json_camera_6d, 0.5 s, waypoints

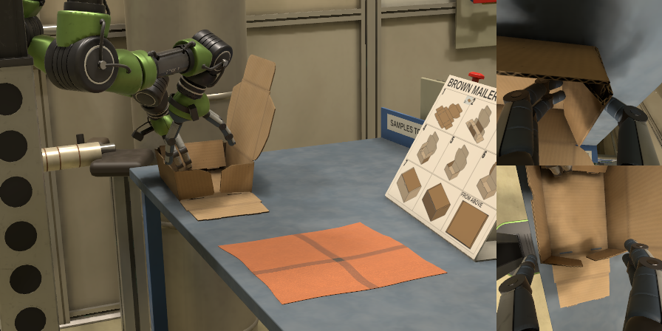R -111 -39 1866, 16 79 59, 92 -33 19, 126, tips 0 -74 146, 12 73 146, -12 73 146. L -169 -7 2091, 37 87 32, -29 -22 93, 36, tips 0 24 144, 12 -32 146, -12 -27 146. Base. Camera 536, -4 -97 -25
{"right": {"position": [-0.111, -0.039, 1.866], "rotation": [-0.346, -0.514, 0.785, 0.924, -0.330, 0.192], "gripper": 0.126, "thumb": [0.000, -0.074, 0.146], "index": [0.012, 0.073, 0.146], "middle": [-0.012, 0.073, 0.146]}, "left": {"position": [-0.169, -0.007, 2.091], "rotation": [-0.885, 0.433, -0.170, -0.287, -0.222, 0.932], "gripper": 0.036, "thumb": [0.000, 0.024, 0.144], "index": [0.012, -0.032, 0.146], "middle": [-0.012, -0.027, 0.146]}, "base": [0.000, 0.000, 0.000]}

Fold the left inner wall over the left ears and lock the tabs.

{"right": {"position": [-0.116, -0.026, 1.864], "rotation": [-0.228, -0.542, 0.809, 0.960, -0.264, 0.094], "gripper": 0.126, "thumb": [0.000, -0.075, 0.146], "index": [0.012, 0.074, 0.147], "middle": [-0.012, 0.074, 0.147]}, "left": {"position": [-0.169, -0.004, 2.093], "rotation": [-0.885, 0.433, -0.170, -0.290, -0.228, 0.930], "gripper": 0.021, "thumb": [0.000, 0.018, 0.143], "index": [0.012, -0.026, 0.146], "middle": [-0.012, -0.022, 0.146]}, "base": [0.000, 0.000, 0.000]}
